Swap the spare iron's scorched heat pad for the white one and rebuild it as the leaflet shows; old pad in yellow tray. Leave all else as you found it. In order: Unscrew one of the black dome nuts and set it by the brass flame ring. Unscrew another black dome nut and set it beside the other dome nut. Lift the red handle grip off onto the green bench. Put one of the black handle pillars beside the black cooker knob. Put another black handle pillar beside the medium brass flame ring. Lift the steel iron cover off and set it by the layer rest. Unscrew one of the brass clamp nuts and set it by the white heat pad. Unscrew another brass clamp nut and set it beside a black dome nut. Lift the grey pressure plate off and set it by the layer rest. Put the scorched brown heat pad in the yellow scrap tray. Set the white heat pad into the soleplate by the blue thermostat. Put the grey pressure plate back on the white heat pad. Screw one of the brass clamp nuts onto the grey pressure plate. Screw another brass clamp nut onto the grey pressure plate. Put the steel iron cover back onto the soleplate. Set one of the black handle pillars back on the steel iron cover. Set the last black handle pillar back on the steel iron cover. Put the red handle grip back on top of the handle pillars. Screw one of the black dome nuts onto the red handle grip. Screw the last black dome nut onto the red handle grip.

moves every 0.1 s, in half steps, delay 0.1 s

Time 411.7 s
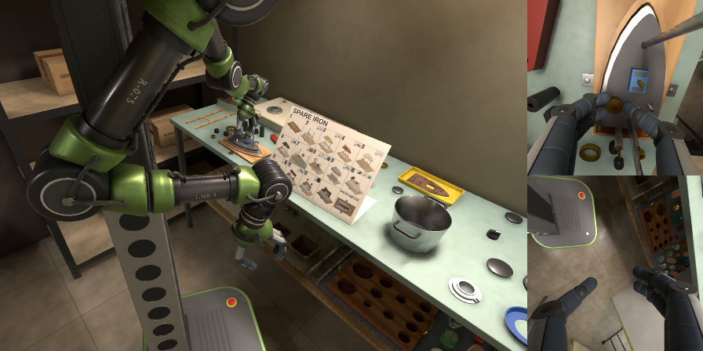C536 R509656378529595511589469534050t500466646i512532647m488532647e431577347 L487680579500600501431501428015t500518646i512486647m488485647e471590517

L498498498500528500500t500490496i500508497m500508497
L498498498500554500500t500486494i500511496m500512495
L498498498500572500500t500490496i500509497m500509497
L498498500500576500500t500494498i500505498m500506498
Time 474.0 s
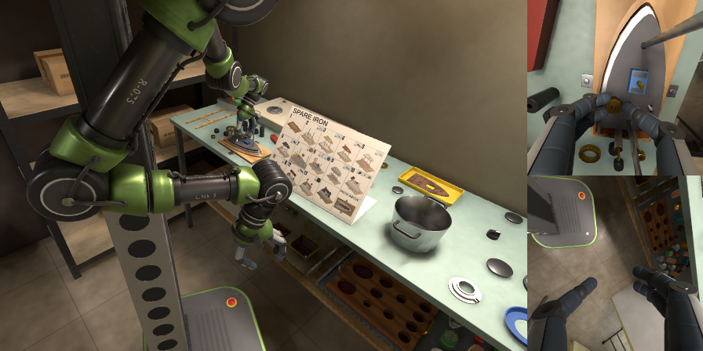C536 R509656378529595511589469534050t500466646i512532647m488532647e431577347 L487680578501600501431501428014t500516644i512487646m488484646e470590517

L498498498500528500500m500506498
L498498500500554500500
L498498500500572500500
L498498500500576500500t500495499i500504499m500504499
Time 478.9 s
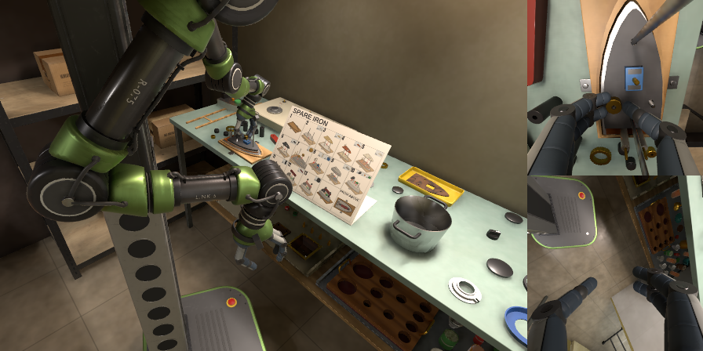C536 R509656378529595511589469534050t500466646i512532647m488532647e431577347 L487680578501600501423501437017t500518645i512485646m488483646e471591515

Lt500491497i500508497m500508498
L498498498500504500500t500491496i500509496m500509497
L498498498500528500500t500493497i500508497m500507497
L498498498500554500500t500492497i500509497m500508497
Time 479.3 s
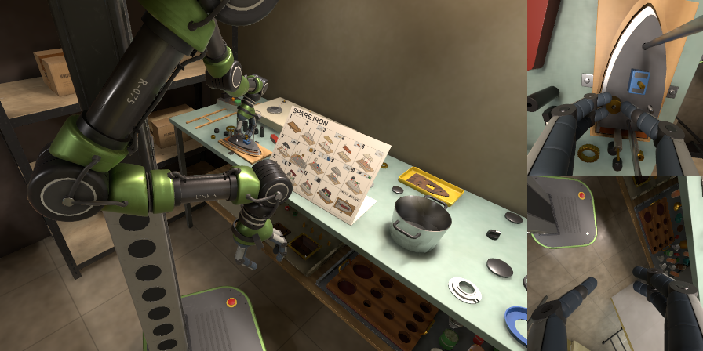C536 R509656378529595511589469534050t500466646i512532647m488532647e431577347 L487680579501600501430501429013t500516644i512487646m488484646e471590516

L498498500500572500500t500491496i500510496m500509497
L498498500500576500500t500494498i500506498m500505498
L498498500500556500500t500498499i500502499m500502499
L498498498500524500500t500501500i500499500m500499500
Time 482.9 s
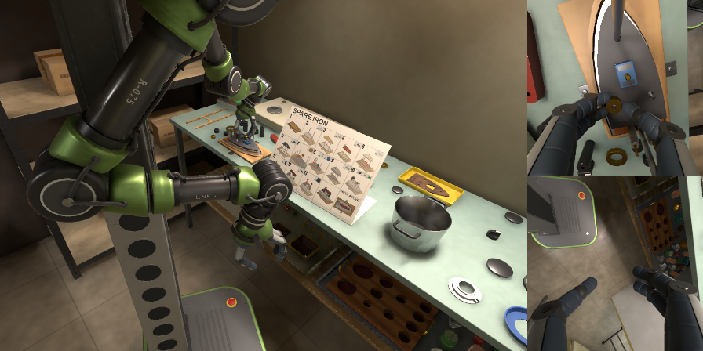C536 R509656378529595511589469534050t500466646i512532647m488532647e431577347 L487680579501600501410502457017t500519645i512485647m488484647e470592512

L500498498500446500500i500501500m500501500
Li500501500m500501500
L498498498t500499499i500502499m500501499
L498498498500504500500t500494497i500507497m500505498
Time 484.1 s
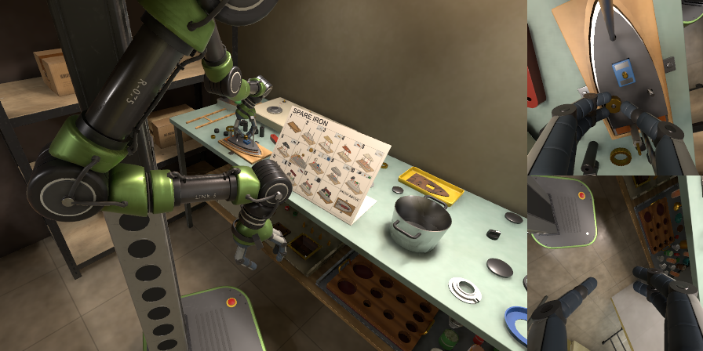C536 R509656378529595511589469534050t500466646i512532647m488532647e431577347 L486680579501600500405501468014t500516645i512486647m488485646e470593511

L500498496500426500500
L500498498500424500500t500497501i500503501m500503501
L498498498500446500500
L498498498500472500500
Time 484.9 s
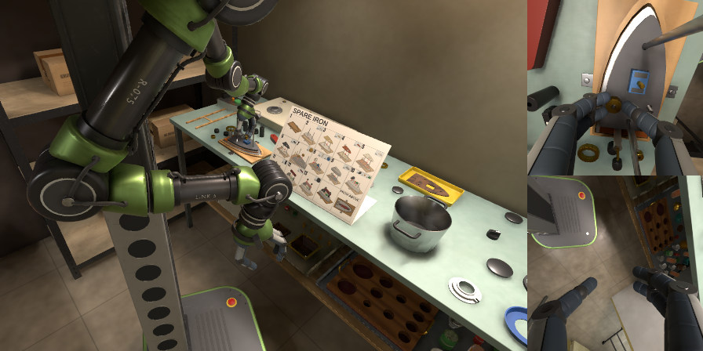C536 R509656378529595511589469534050t500466646i512532647m488532647e431577347 L487680579501600501430501429015t500517646i512486647m488484647e471590516

L498498500500572500500
L498498500500576500500t500489495i500510496m500510496
L500498500500554500500t500491497i500508497m500507498
Li500509497
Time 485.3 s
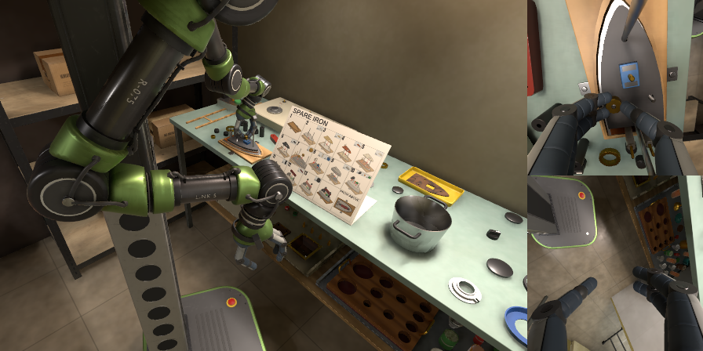C536 R509656378529595511589469534050t500466646i512532647m488532647e431577347 L486681579501600500407501462011t500515645i512487647m488487646e470593511

Lt500489496i500511496m500508497
L500498496502502500500t500488495i500512495
Lt500487495m500509497
hold
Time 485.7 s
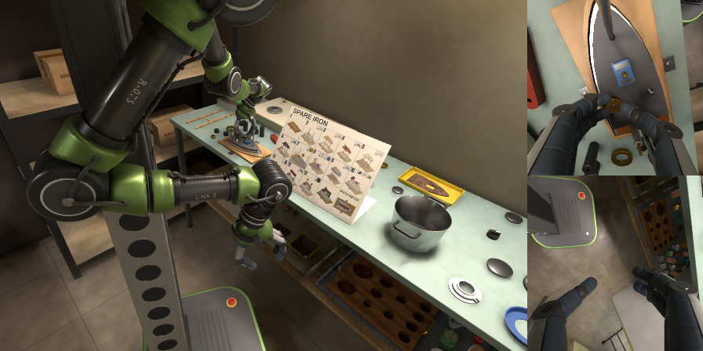C536 R509656378529595511589469534050t500466646i512532647m488532647e431577347 L486680579501600500405501469011t500515645i512487647m488487646e470593510

hold
Lt500494498i500506498m500504499
L500498498500498500500t500500499i500500501m500500499
L500498498500474500500t500502500i500498500m500498500
L500498496500446500500t500503500i500497500m500497500
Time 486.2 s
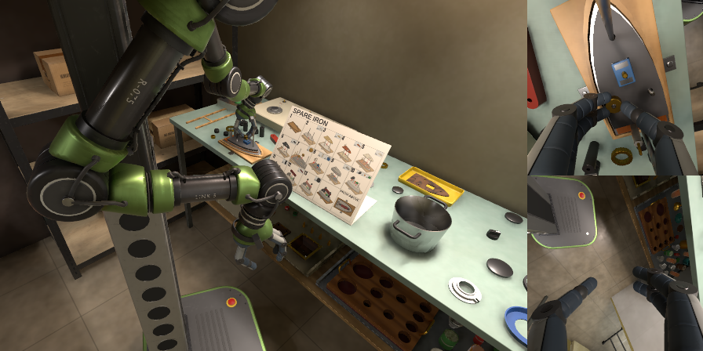C536 R509656378529595511589469534050t500466646i512532647m488532647e431577347 L486680579501600501405501468013t500516645i512486647m488486646e470593510

L500498496500426500500i500497499m500497500
L500498498500424500500t500499500i500503499m500501500
L498498498498446500500t500495499i500506499m500505499
Lt500494498i500508498m500506498
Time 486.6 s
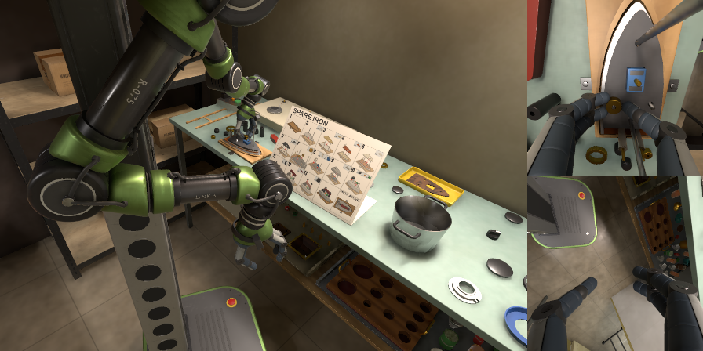C536 R509656378529595511589469534050t500466646i512532647m488532647e431577347 L487680579501600501428501430016t500518645i512486646m488484647e471590516

Lt500494498m500506498
L498498498500504500500t500493498i500507498m500507498
L498498498500528500500t500492497i500508497m500508497
L498498498502554500500t500491497i500509497m500509497
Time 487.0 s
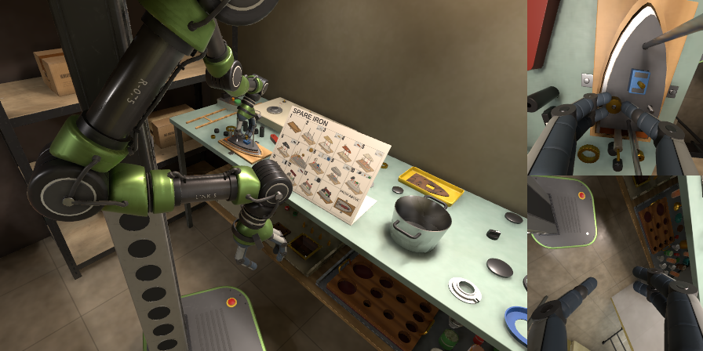C536 R509656378529595511589469534050t500466646i512532647m488532647e431577347 L487680579501600500428501431014t500517645i512486647m488485646e471590517

L498498498500574500500t500490496i500510496m500510496
L498498500500576500500t500492497i500507497m500507497
L498496500500556500500t500498499i500502499m500502499
L498496498502524500500t500502500i500499500m500498500
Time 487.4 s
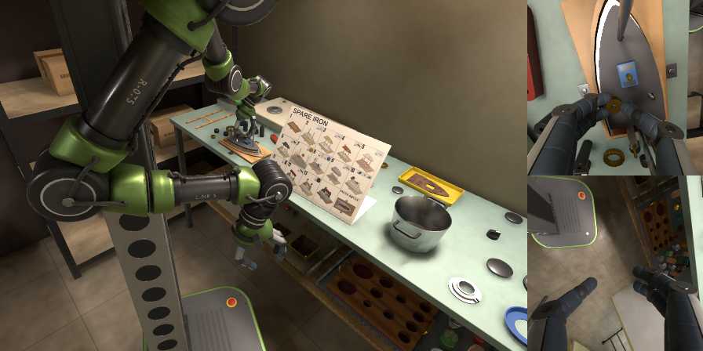C536 R509656378529595511589469534050t500466646i512532647m488532647e431577347 L486681579501600500406501466012t500516644i512486646m488486646e471593511

L500498498502482500500t500503500i500497500m500496500
L500498496500446500500t500503500m500496500
L500498496500426500500
L500498498500422500500t500498501i500504500m500503501
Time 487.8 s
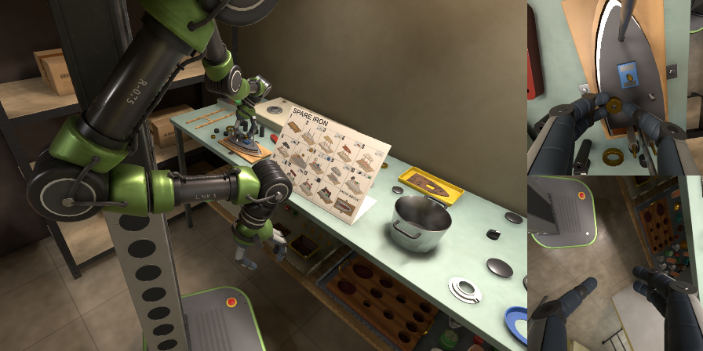C536 R509656378529595511589469534050t500466646i512532647m488532647e431577347 L487680579501600501416501446019t500519644i512484646m488482646e471591514

L500498498500446500500m500503501
Li500500501
Lt500501500i500498500
L498498498500504500500t500496498i500505498m500504498
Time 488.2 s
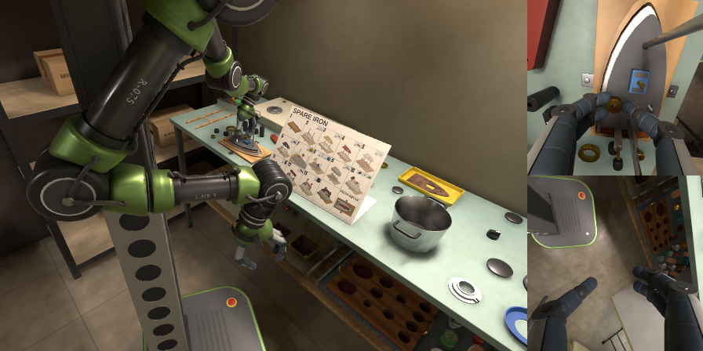C536 R509656378529595511589469534050t500466646i512532647m488532647e431577347 L487680579501600501431501428016t500518646i512485647m488483647e471590516

L498498498500528500500t500491496i500510496m500508497
L498498498500554500500t500492497i500508497m500507497
L498498498500572500500t500492498m500507498
L498498500500576500500t500494498i500506498m500505498
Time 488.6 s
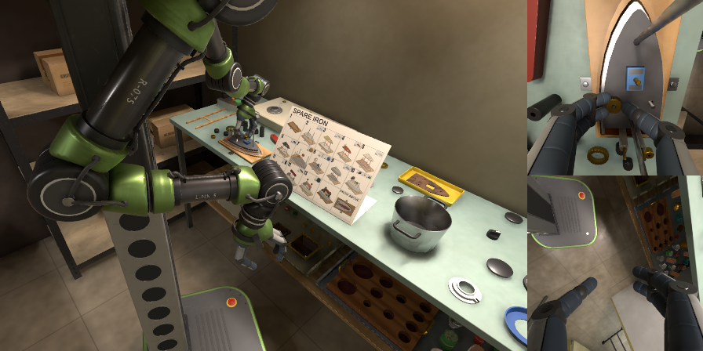C536 R509656378529595511589469534050t500466646i512532647m488532647e431577347 L487680579501600501415501447013t500516644i512486646m488485646e471592514

L498498500500554500500t500498500i500502500m500501500
L500498498500524500500t500502500i500499500m500498500
L500498498502482500500t500503500i500497500m500496500
L500500496502448500500m500497500
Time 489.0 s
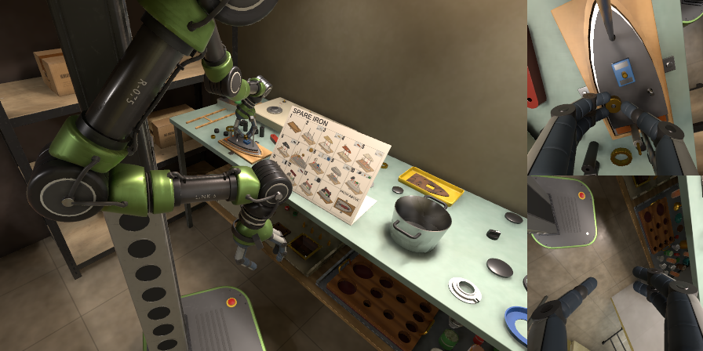C536 R509656378529595511589469534050t500466646i512532647m488532647e431577347 L486680579501600500406501465016t500518645i512485647m488484646e470593511

L500498498500426500500
L500498498500422500500t500497501i500504500m500503500
L500498498498446500500t500497501m500504500
hold
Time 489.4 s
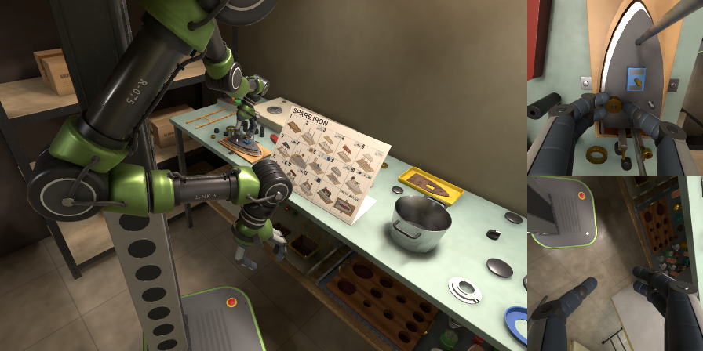C536 R509656378529595511589469534050t500466646i512532647m488532647e431577347 L487680579501600501428501430016t500518646i512485647m488484646e471590516

Lt500499500i500501500m500501500
L498498498500504500500t500494497i500504498m500504498
L498498498500528500500t500489495i500508497m500508497
L498498498500554500500t500486494i500511496m500511496
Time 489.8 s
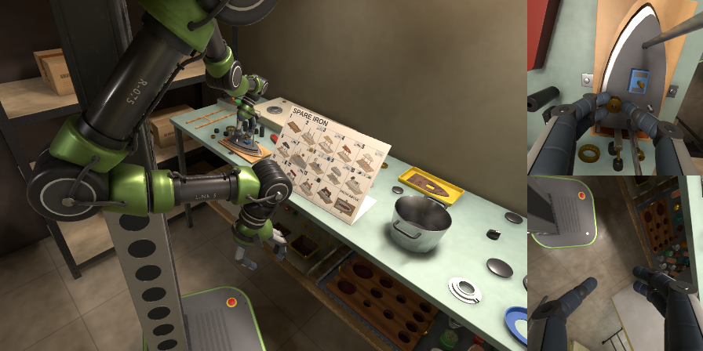C536 R509656378529595511589469534050t500466646i512532647m488532647e431577347 L487680579501600500427501431014t500516645i512485647m488484646e471590516

L498498500500572500500i500511496
L498498500502574500500i500511496
L500498500502554500500
Lt500492497i500508497m500505498
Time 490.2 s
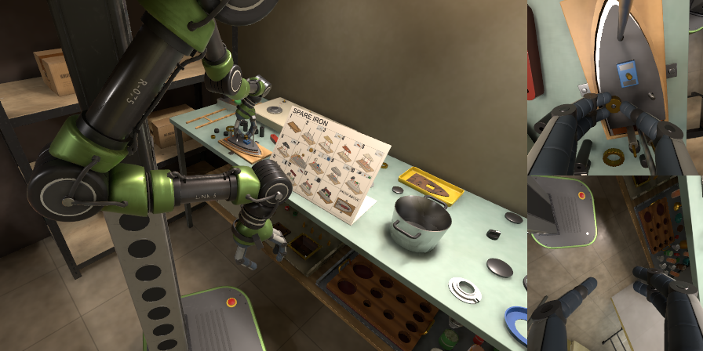C536 R509656378529595511589469534050t500466646i512532647m488532647e431577347 L486680579501600500406501465011t500515644i512486646m488487646e470593511

Lt500491497i500509497m500506498
Lt500490496i500510496
Lt500488495i500511495m500508497
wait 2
Lt500494498i500506498m500504499
Lt500501500i500500501m500500501
Lt500502500i500498500m500498500
L500496498t500503500i500497500m500497500
L500484498500498500500t500503500i500497500m500497500
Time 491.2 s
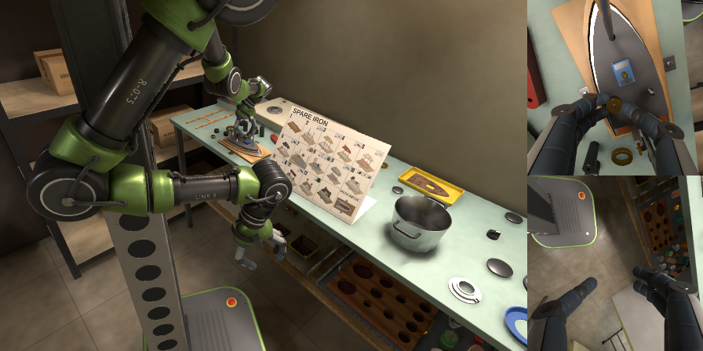C536 R509656378529595511589469534050t500466646i512532647m488532647e431577347 L487680579501600501405501469015t500517645i512485647m488485647e470593510

L498472498500490500500i500497500m500497500
L498472498502470498500t500501500i500497500
L498478496506448496500t500501500i500497500m500498500
L498484496510432495500m500498500
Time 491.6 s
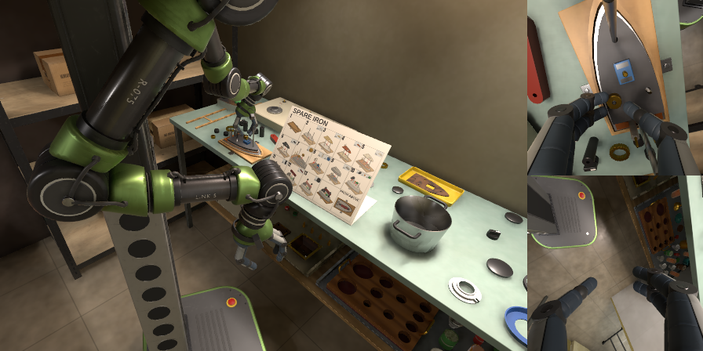C536 R509656378529595511589469534050t500466646i512532647m488532647e431577347 L486677579502600501409502459021t500520645i512482647m488482646e469593510

L498486496514424491500t500501501
L498486496517422487500
L498486496517420485500
L498488496515420483500
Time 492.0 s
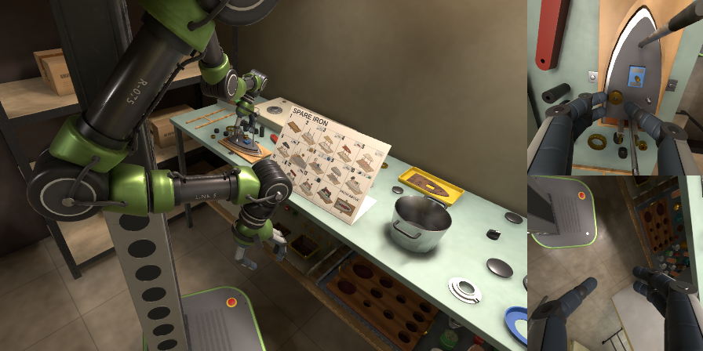C536 R509656378529595511589469534050t500466646i512532647m488532647e431577347 L486674579505599512436512424023t500521646i512480647m488481646e466595506

L498488498511420483500
L498488498503422484500
L500486498497422484500
L500486498491422486500
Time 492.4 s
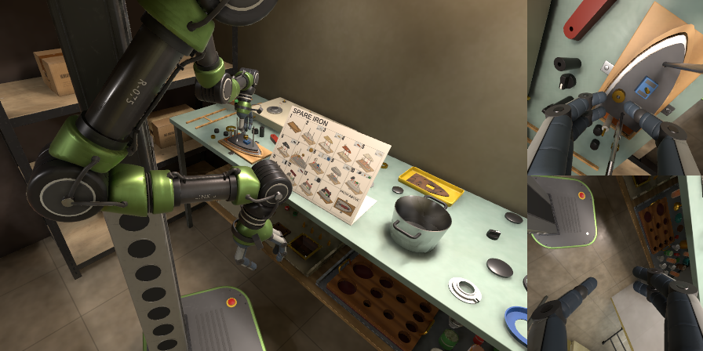C536 R509656378529595511589469534050t500466646i512532647m488532647e431577347 L486672579506598520480521404023t500521646i512480647m488480646e463597503

L500486500485422489500
L500488502480422493500
L500488502478420495500
L500488500484420493500
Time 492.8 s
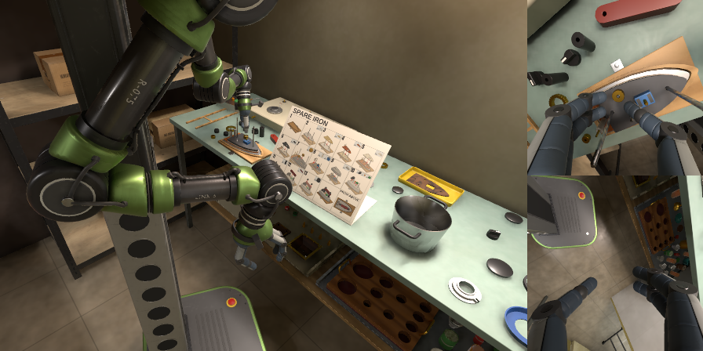C536 R509656378529595511589469534050t500466646i512532647m488532647e431577347 L487670579504599514528512405023t500521646i512480647m488480646e461596506

L498480498494424492500
L498444496507448490500
L498404494514474491500
L498386496520492491500
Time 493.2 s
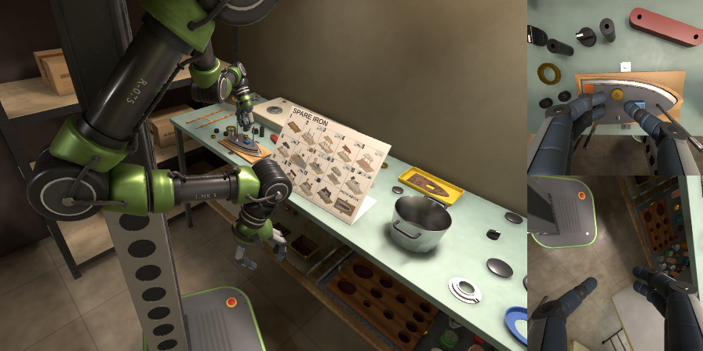C536 R509656378529595511589469534050t500466646i512532647m488532647e431577347 L486665579504599512563507423023t500521646i512480647m488480646e459598500

L494394496518492493500
L482420503506474494500
L467442510492452496500t500503500i500497500m500497500
L455466518480436497500
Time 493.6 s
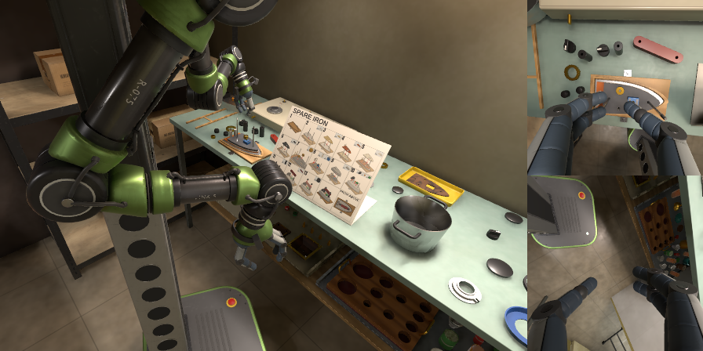C536 R509656378529595511589469534050t500466646i512532647m488532647e431577347 L485647579506598521571510431024t500521646i512480647m488480646e457599495

L449482521476426497500m500497500
L447494521476422497500
L447502519478420499500
L447506517482420499500
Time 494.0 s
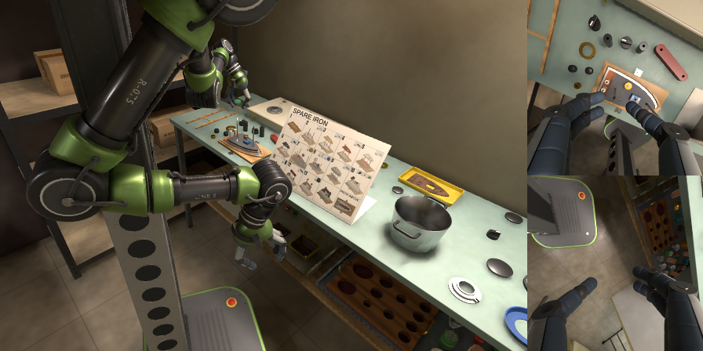C536 R509656378529595511589469534050t500466646i512532647m488532647e431577347 L477644582502599510592502462029t500524646i512477647m488477647e456598497

L447512517486420501500
L445516515492422500500
L445522515496422500500
L445528515500420500500
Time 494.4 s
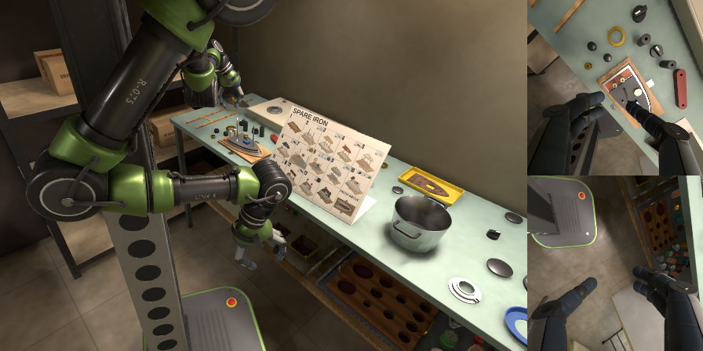C536 R509656378529595511589469534050t500466646i512532647m488532647e431577347 L466647586500600500599500515029t500524646i512477647m488477647e453599497

L447534517500420500500
L447540517502420502500
L447548517502420502500
L447564515502420502500
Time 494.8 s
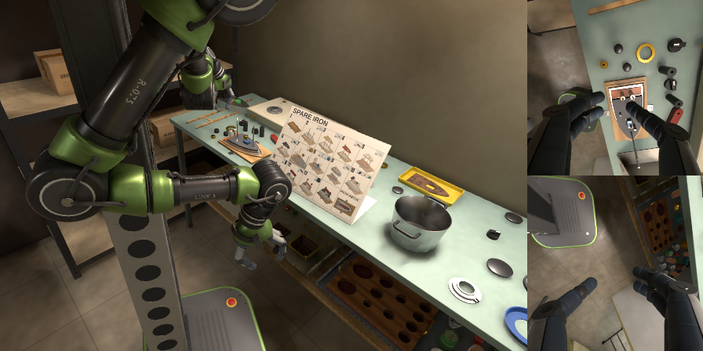C536 R509656378529595511589469534050t500466646i512532647m488532647e431577347 L457653589500600500580500560029t500524646i512477647m488477647e453600493

L449578515502424500500
L455596514502434502500
L463602510500448502500
L478588507500468502500
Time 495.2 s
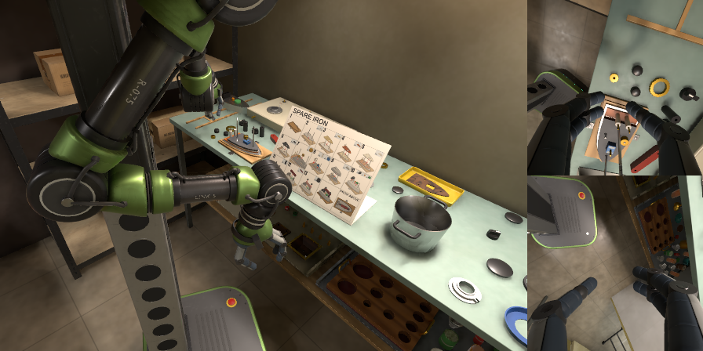C536 R509656378529595511589469534050t500466646i512532647m488532647e431577347 L448667592500600500547500588029t500524646i512477647m488477647e452600492

L490564501502484502500
L498536500502494500500
hold
L500502498
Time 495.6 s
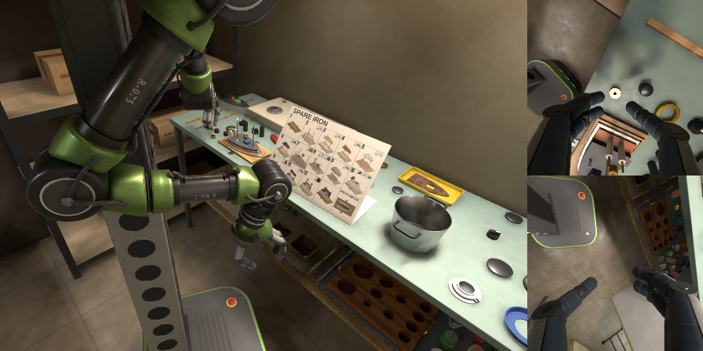C536 R509656378529595511589469534050t500466646i512532647m488532647e431577347 L446678593500600500537500593029t500524646i512477647m488477647e452599494

hold
hold
hold
hold
L502514498
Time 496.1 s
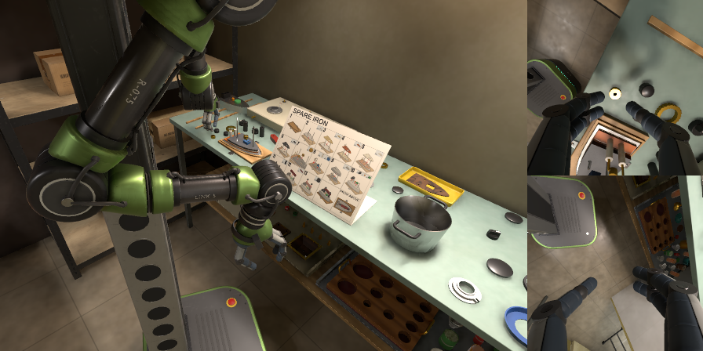C536 R509656378529595511589469534050t500466646i512532647m488532647e431577347 L446678593500600500537500593029t500524646i512477647m488477647e452599494

L502530498
L502544500
L502550500t500495500i500505500m500504500
L502544500t500494500m500505500
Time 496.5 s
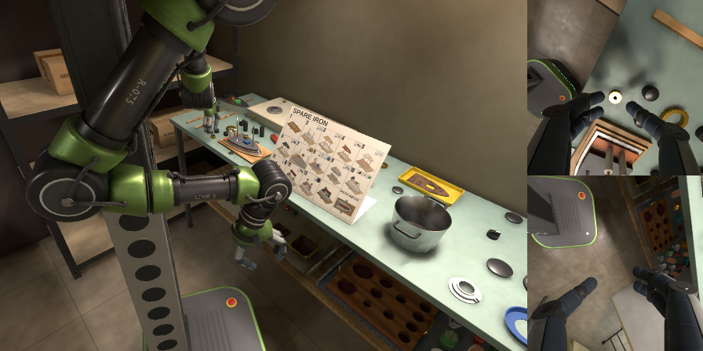C536 R509656378529595511589469534050t500466646i512532647m488532647e431577347 L446685593500600500537500593028t500523646i512478647m488478647e452599497

L500536498i500506500
L500520498t500494500i500506500m500505500
Lt500494500i500506500m500505500
Lt500494500i500506500m500505500
